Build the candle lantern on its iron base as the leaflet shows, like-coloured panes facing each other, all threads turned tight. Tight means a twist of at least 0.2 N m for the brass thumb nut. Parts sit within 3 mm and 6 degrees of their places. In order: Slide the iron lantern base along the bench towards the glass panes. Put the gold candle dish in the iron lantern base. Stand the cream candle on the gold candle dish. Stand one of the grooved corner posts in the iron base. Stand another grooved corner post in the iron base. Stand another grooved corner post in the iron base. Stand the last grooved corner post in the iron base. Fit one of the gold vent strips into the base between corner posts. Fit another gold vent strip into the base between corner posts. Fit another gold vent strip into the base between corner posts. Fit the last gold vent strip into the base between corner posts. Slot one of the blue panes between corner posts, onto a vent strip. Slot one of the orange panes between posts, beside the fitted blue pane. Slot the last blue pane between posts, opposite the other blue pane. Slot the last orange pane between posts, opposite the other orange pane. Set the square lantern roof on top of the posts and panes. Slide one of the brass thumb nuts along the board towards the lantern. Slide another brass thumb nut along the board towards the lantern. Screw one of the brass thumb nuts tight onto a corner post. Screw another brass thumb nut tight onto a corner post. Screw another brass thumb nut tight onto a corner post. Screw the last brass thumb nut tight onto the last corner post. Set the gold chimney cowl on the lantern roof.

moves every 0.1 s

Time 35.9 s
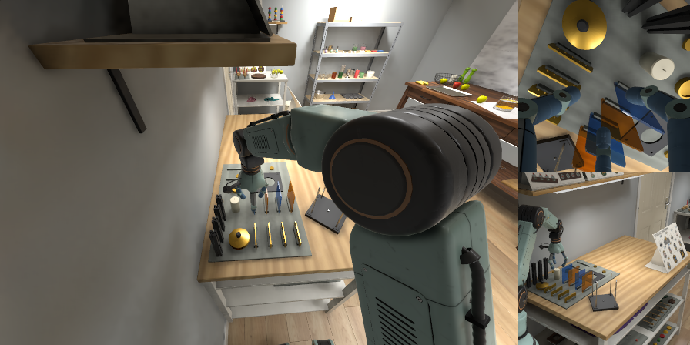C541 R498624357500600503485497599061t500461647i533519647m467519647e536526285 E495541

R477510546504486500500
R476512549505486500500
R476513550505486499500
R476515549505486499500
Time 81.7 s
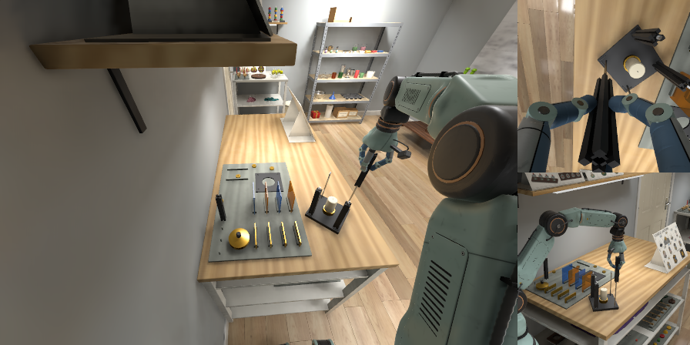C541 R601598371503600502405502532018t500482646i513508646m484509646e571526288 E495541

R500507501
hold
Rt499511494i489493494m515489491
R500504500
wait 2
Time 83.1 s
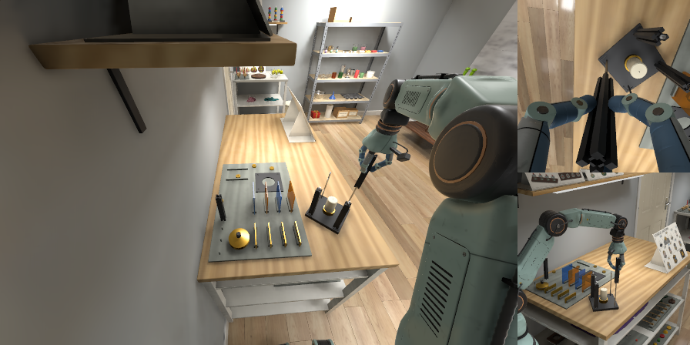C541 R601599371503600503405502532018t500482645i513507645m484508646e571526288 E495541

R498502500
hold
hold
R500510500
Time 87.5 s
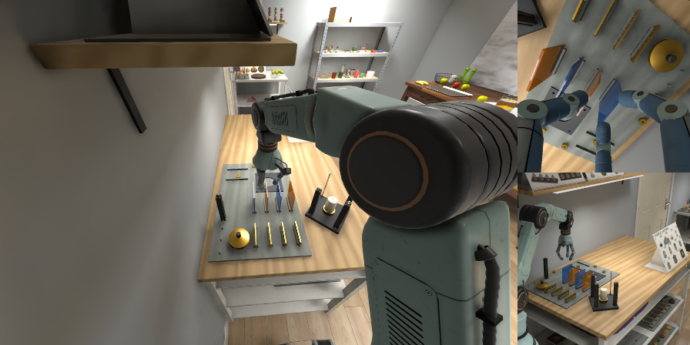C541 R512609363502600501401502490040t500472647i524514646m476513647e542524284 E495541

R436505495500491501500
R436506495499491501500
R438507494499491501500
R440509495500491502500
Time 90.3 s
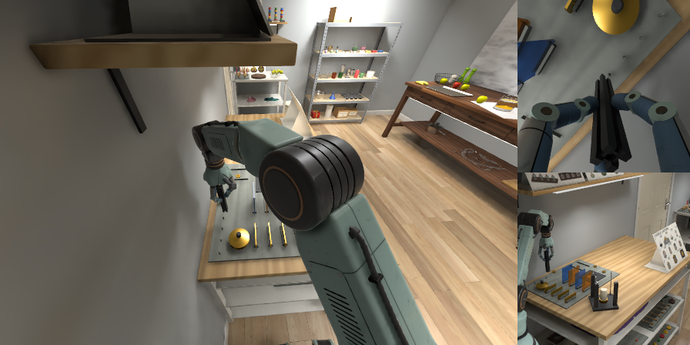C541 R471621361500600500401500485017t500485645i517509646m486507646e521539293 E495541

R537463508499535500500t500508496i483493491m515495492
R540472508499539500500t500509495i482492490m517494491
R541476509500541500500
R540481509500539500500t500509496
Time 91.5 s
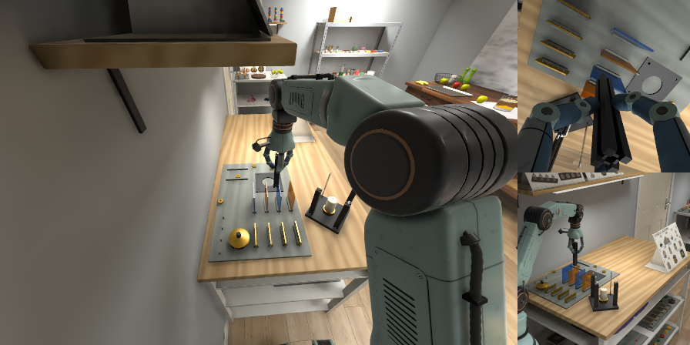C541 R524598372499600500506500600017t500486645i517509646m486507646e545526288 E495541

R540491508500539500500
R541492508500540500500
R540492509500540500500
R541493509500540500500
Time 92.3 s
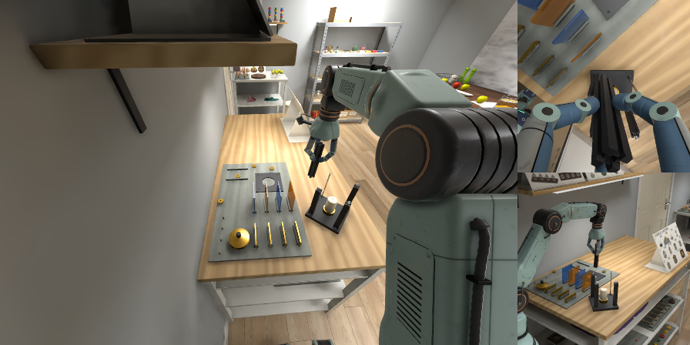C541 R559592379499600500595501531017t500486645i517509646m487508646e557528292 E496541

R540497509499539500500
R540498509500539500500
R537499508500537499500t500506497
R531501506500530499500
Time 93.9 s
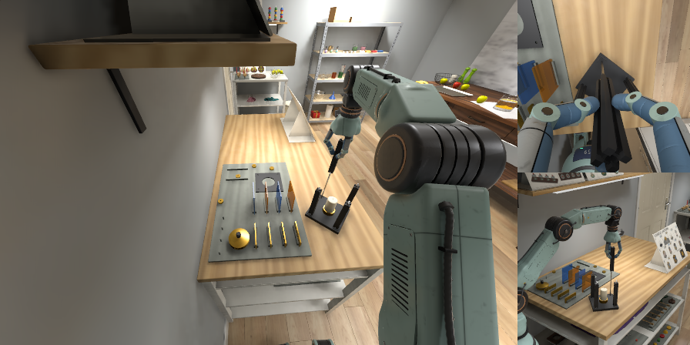C541 R579594387503600500586497449017t500486645i517509646m487508646e565537301 E495541

R499507500t501505498
R500507500t501505498
R500508500t501504498m518497492
R500507500t501504498
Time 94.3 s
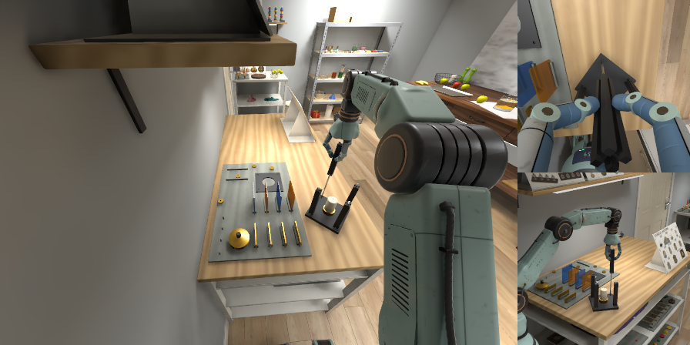C541 R579598387503600500586497449017t500486645i517510646m487508646e565537301 E495541

R500504500t501504498i479494489m518497491
Rt501504498
Rt501504498
Rt501504498
Rt501504499
R498502500t501504499
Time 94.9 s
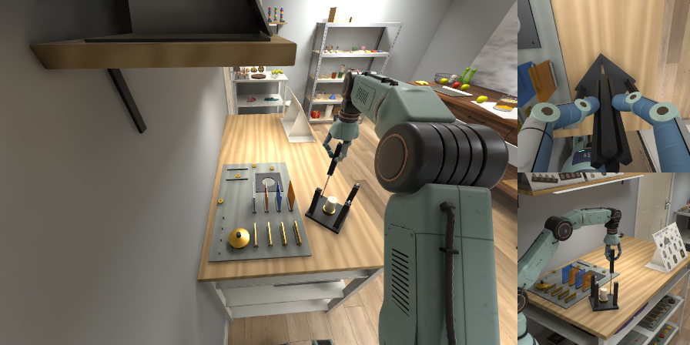C541 R579598387504600500586497449017t500486645i517510646m487508646e565536301 E495541

R497501500500500501500t501504499
R499501501t501504498i479495490
R503501501t501504498
R504502500t501504498
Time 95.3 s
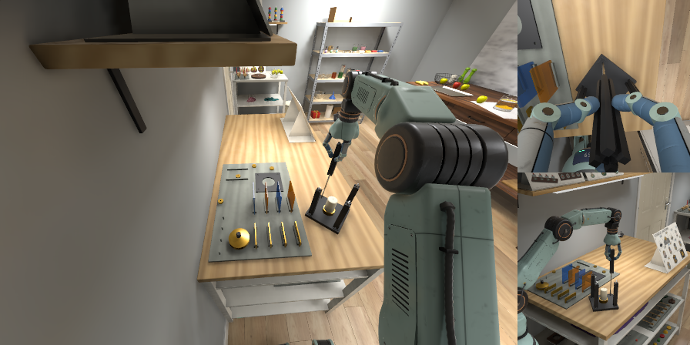C541 R579598388503600500586498449017t500486645i517510646m486508646e565537301 E495541

R504502500t501504498
R501503500t501504498
R498505500t501504498
Rt501503498
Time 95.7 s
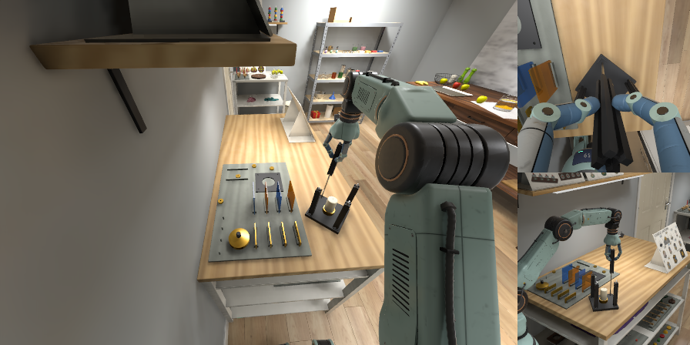C541 R579598388503600501586498449017t500486645i517510646m486508646e565536301 E495541

Rt501503499
Rt501503499
Rt501504499
R499504501t501504499
R499503502t501504499
R500501503t501504498
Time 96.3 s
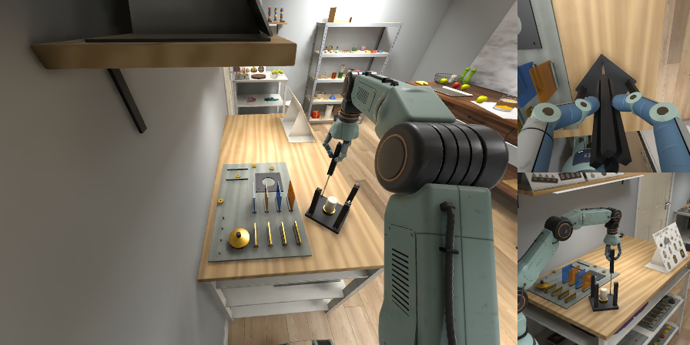C541 R579598388503600501586498449017t500486646i516510646m486508646e565537301 E495541

R500501501t501504498
R500502498t501504498
R500502496t501504498
R501502497t501504498
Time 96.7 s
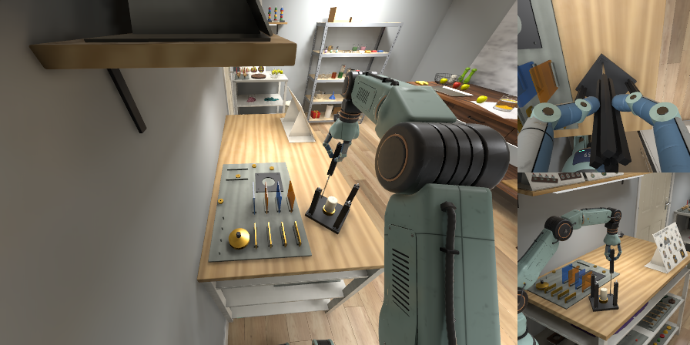C541 R579598387503600500586498449017t500486645i516510646m486508646e565536301 E495541

R501504500t501503498
R500505502t501503498
Rt501504498
R500500501t501504498
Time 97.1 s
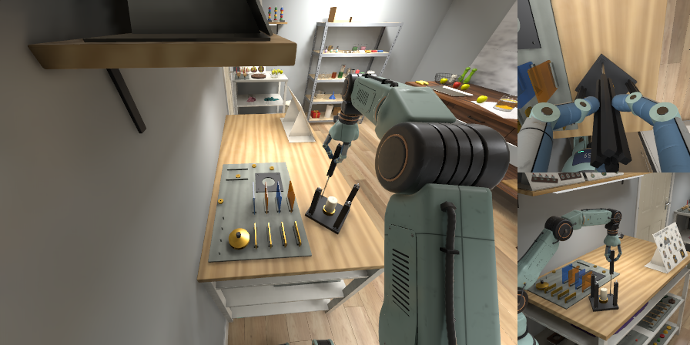C541 R579599387503600500586498449017t500486645i516510646m486508646e565536301 E495541

Rt501504498
Rt501504498
R500502500t501504498
R500510500t501504498i479494489
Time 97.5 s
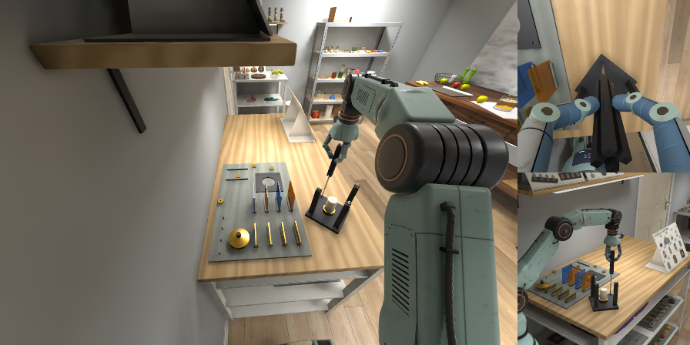C541 R579599387503600500586498449017t500486645i516510646m486508646e565537301 E495541

R500520500t501504498
R500527500t501504499
R500531500t501504499
R500533499t501504498
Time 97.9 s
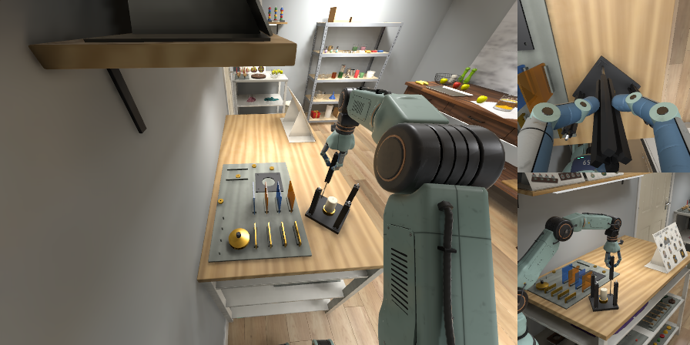C541 R579610387503600500586498449017t500486646i516510646m486508646e565537302 E495541

R500533499t501504498
R500532500t501504498
R500531500500500499500t501504498
R500531499t501504498
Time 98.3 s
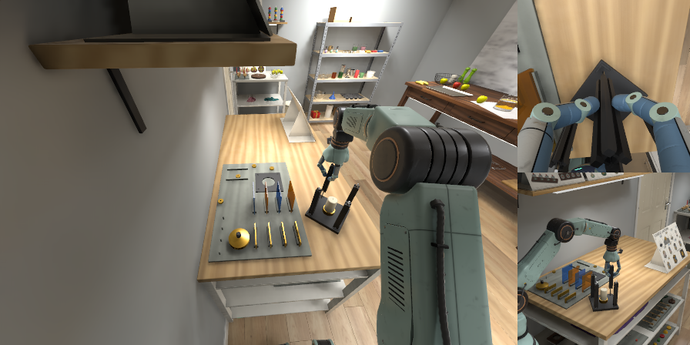C541 R579625387503600500586497449017t500486645i516510646m486508646e565540304 E495541

R500528499t501504498
R500520499t501504498
R500514499t501504498
R500510500t501504498m518496491
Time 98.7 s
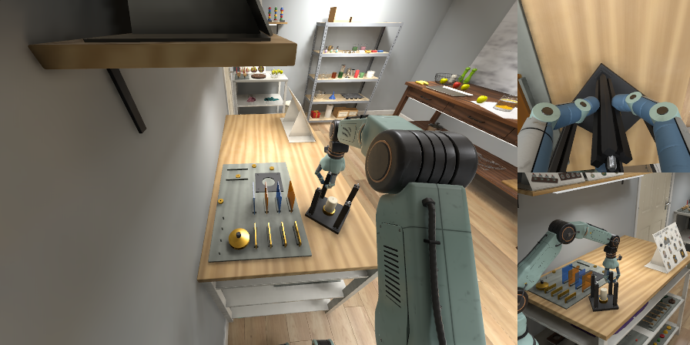C541 R579634387503600500586497449017t500486645i517510646m486508646e565542306 E495541

R500507501t501504498
R500503501t501504498
Rt501504498
Rt501504498
Rt501504498
Rt501503499i485495493m513496494
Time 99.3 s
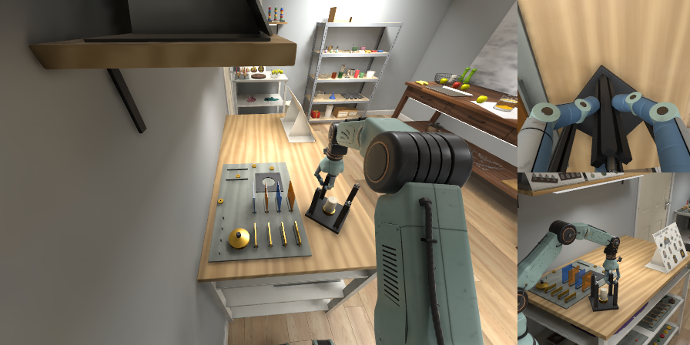C541 R579636387503600500586497449017t500486645i517510646m486508646e565543307 E495541

Rt500501500i494499498m505499498
R500499500t500499500i501501500m499501500
Rt500497500i503502500m498502500
R500497500t500495500i504502500m496503500
R500488500t500490500i507504500m492505500
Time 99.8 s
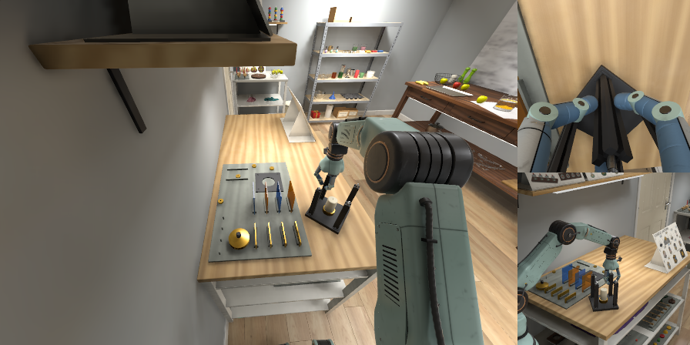C541 R579635387503600500586497449023t500483646i520511646m484509646e565543306 E495541

R500477500t500491500
R500463500t500494501i502501501
R498452499500499500500t500503501i497498500m503498500
R490449494500495500500t500503501i495497500m503498500
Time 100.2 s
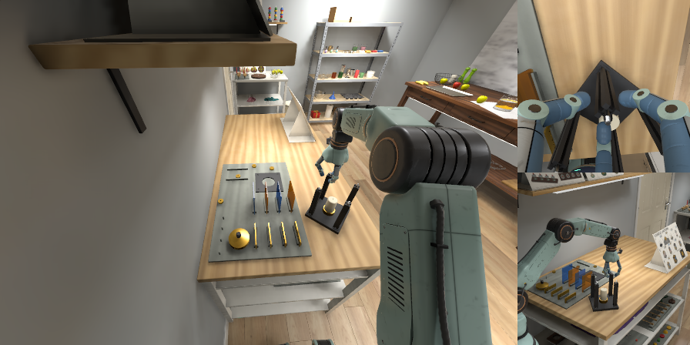C541 R579620387504600500586497449036t500475646i524514647m477513646e565538303 E495541

R480455487499488500500t500505500m504498500
R466473478499480500500t500504500i496498500m504498500
R455490471499473501500t500503500i496498500
R451502469499470501500t500503499i496498499m503498499
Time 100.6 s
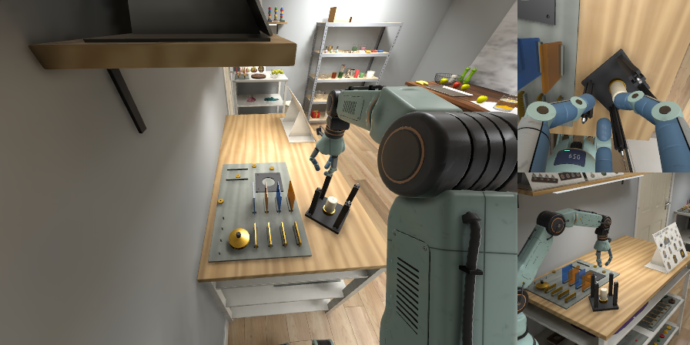C541 R565608379503600501597497475025t500481647i519511646m482510646e559529293 E495541

R449508468498469501500t500501500i498499500m501499500
R451513469498470501500t500505498i495497498m505497498
R451515469499470501500t500499500i501500500m499500500
R451517469499470501500i500500501m500500501
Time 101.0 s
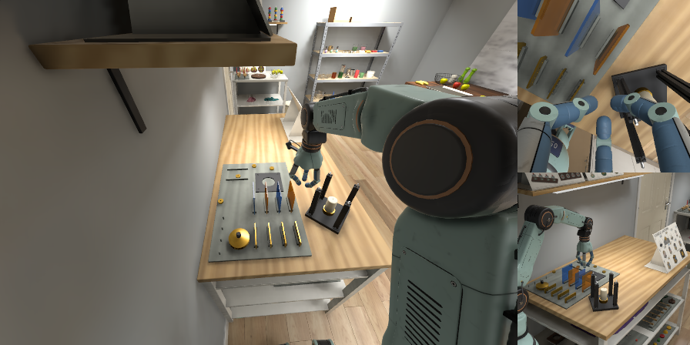C541 R543613365502600501598498521017t500484645i515508645m485509645e552522282 E495541

R451519469499470501500t500497501i502501501
R453520470499471501500
R453521470499472501500
R453523470499472501500
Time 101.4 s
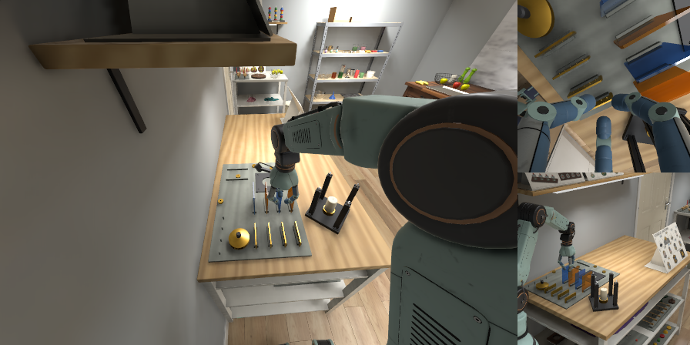C541 R522621351502600501579498561022t500481646i517509646m484509647e547519277 E495541

R454525471499472501500
R457525473500474501500
R464524477500478502500
R475522484499485502500
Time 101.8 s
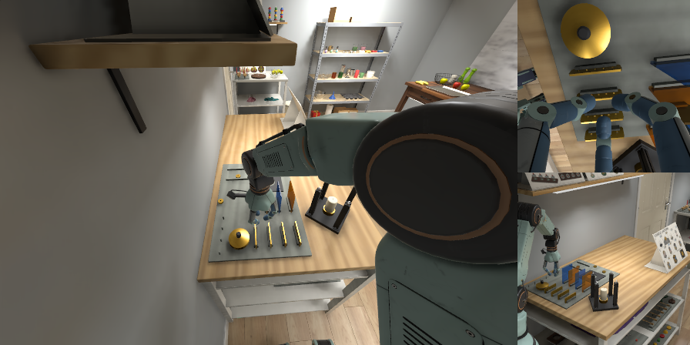C541 R504632340501600501550499586022t500481646i517509646m484509647e540520277 E495541

R487519492499492501500
R495511497
hold
hold
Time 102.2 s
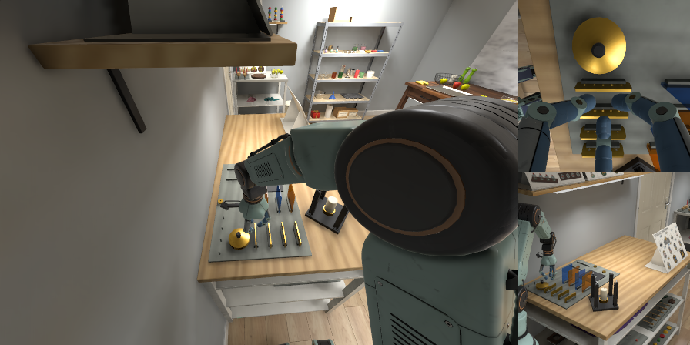C541 R501637337500600500544500590022t500481646i517509646m484509647e538522279 E495541

hold
R499509500
R499519500t500504500i496498500m505497500
R499526500
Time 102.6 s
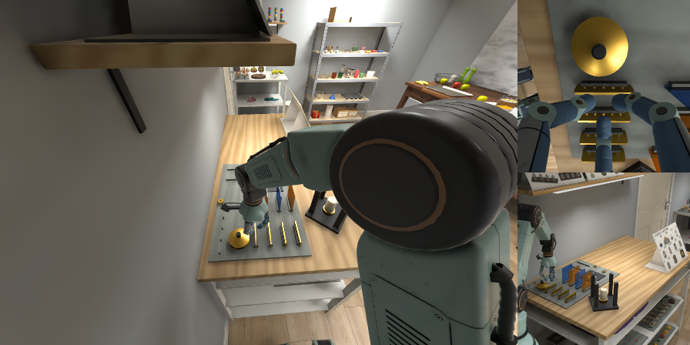C541 R500641337500600500544500590021t500481646i516509646m484509647e537523281 E495541

R500527501t500505500i496498500m505497500
R500523500501500501500t500504500i496498500m505497499
R500519500t500504500i496498500m505497500
R500510500t500504500i496498500m505497500
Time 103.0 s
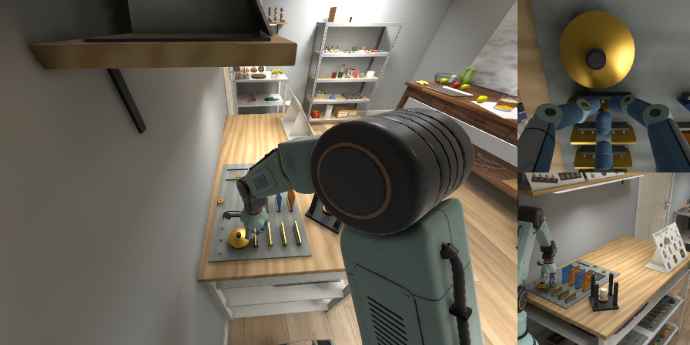C541 R500651337499600501544500590009t500487646i511507647m491505647e534527285 E495541

R500504500t500505500i496498500m501500500
Rt500505500i500501500m500500499
Rt500506500i501501500
Rt500506500m501499499
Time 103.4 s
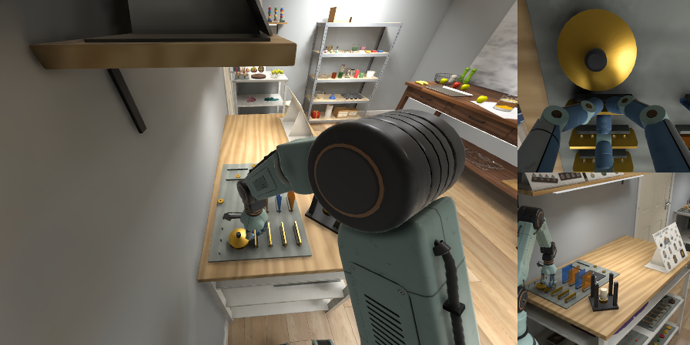C541 R500652337499600501544500590006t500491647i510506647m489507648e534527286 E495541

R500498500t500507496i489494495m512493494
R501489500500501500500t500514490i479488487m522487486
R503480501500503500500t500519485i474485480m529483478
R514472504500513500500t500519487m527483479
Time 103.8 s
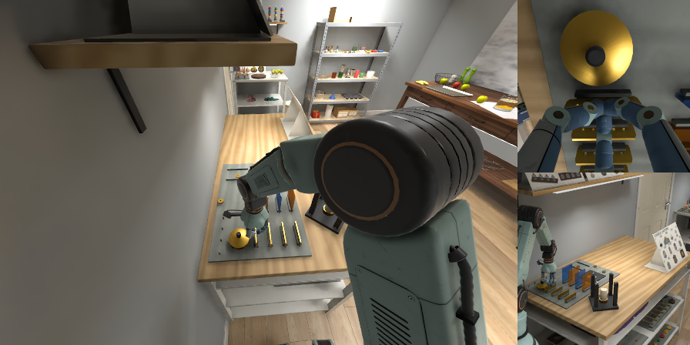C541 R501648338499600501546500589000t500494646i506503645m491506647e536525283 E495541

R527468508499524500500
R537468511499532500500m527484479
R542470512500536500500
R543472511500538500500
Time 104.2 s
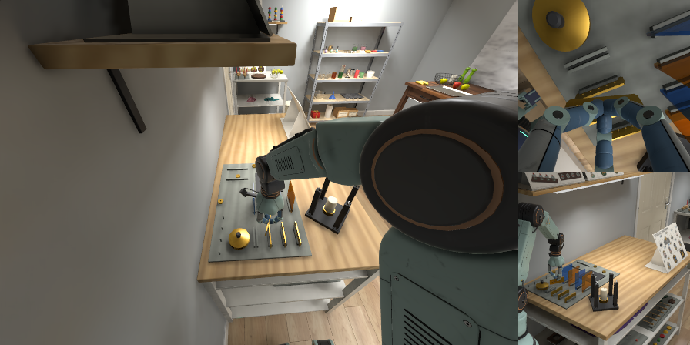C541 R515634342499600501580500560000t500494645i506502644m491506647e544520277 E495541

R542474511499538499500
R543475512499539499500
R542476512500538499500
R542476512500538499500
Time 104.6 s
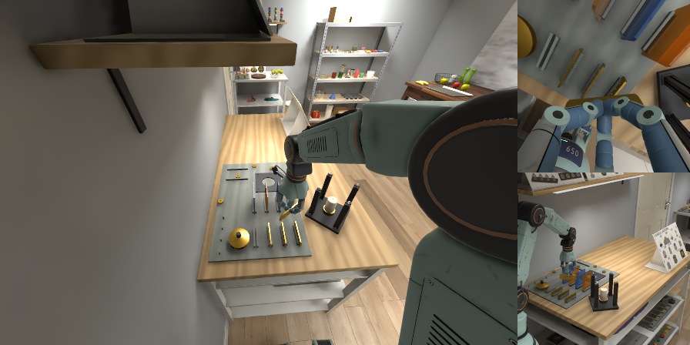C541 R534623347499600500600501506000t500494645i506502644m491506647e551517273 E495541

R542477512500538499500
R543479512499538500500
R543480512500538500500
R543481513500538499500
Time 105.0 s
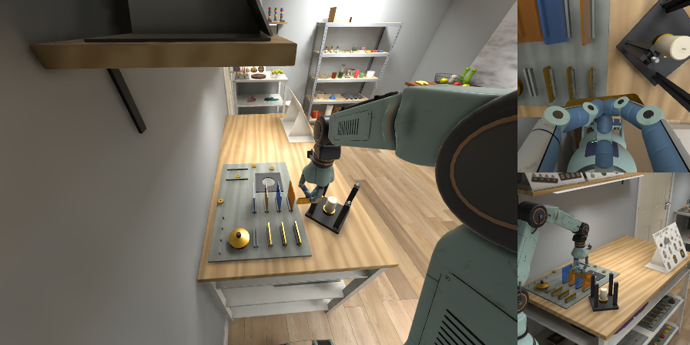C541 R553613352499600500587501451000t500494645i506502644m491506647e555516272 E495541

R542482512500538499500
R540487512500536499500
R537492511500533499500
R527501508500524499500
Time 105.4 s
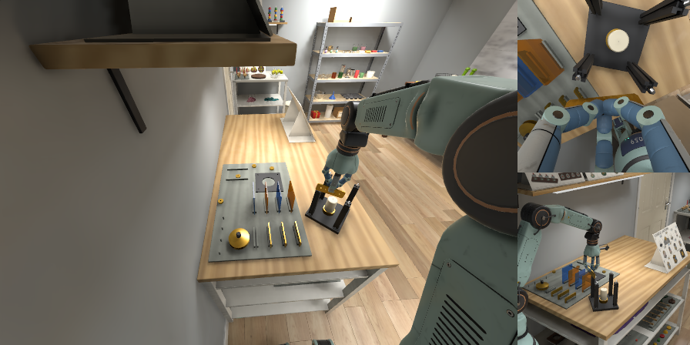C541 R570608357499600500549500413000t500494645i506502644m491506647e560518275 E495541

R515508504500513499500
R506507501500506499500
hold
R500500500
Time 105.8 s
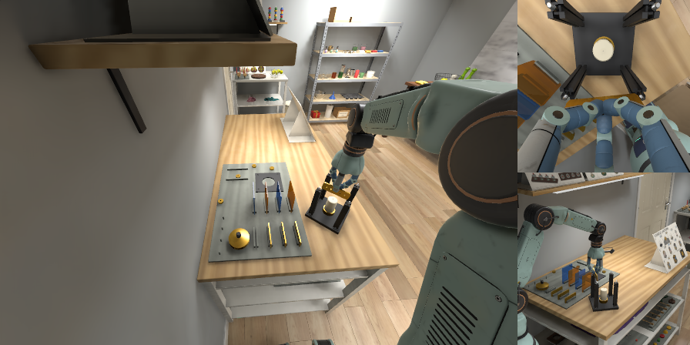C541 R574610358500600500537500407000t500494645i506502644m491506647e561519277 E495541

hold
hold
R499502500499502500500
R499505500498504501500
R500506500498505501500
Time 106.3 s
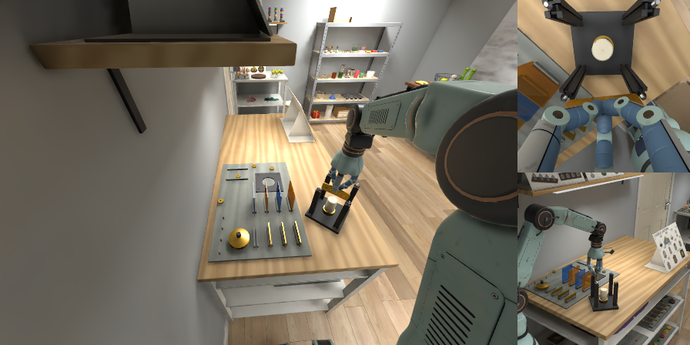C541 R574611358500600499535499406000t500494645i506502644m491506647e561519278 E495541

R500506500498505501500
R500506500
R500507500500501500500
R500507500
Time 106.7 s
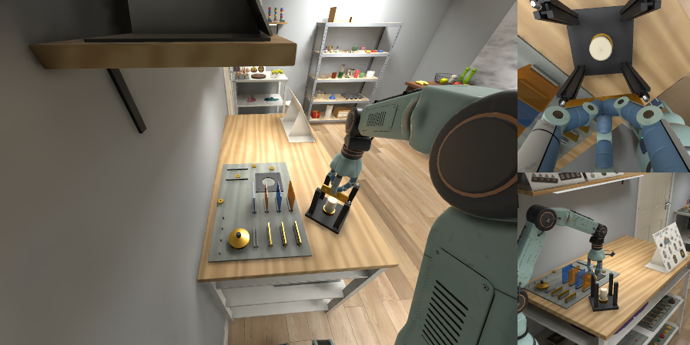C541 R574613358499600497531498405000t500494645i506502644m491506647e561520279 E495541

R500506500
hold
hold
hold
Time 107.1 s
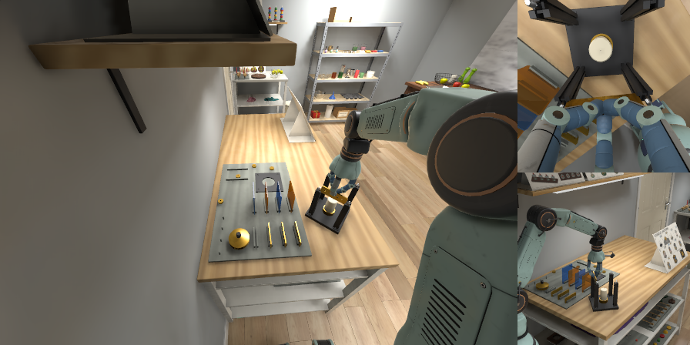C541 R574615358499600497530498405000t500494645i506502644m491506647e561520280 E495541

R500512500
R500524500
R500533500m526482479
R500536500i477488483
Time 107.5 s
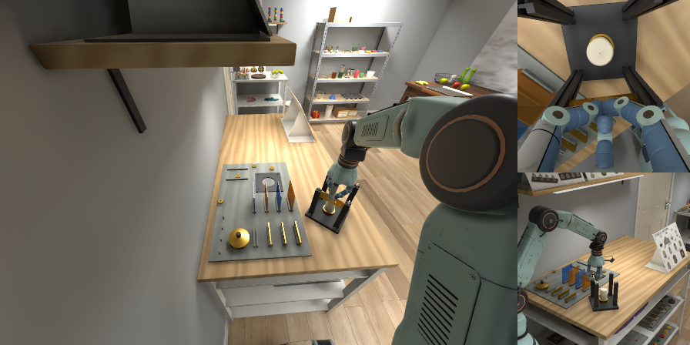C541 R574624358499600497530498405000t500494645i506502644m492506647e562522283 E495541

R500536499500501500500m526483479
R500536499
R500538499
R499535500
